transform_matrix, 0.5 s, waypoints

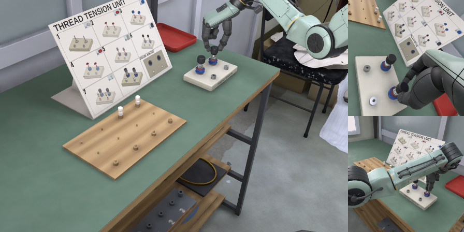R 680 -87 95, 0 0 -100, 68 73 0, 12, tips 18 34 149, 22 76 150, 8 54 84, -13 50 74. Camera 4 1029 721, 48 -64 -59, -77 -63 6
matrix: -0.730 0.684 -0.003 0.680 0.684 0.730 0.000 -0.087 0.002 -0.002 -1.000 0.095; gripper: 0.012; thumb: 0.018 0.034 0.149; index: 0.022 0.076 0.150; middle: 0.008 0.054 0.084; ring: -0.013 0.050 0.074

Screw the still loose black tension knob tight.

matrix: -0.730 0.684 -0.003 0.679 0.684 0.730 0.000 -0.087 0.002 -0.002 -1.000 0.095; gripper: 0.017; thumb: 0.008 0.032 0.149; index: 0.033 0.078 0.150
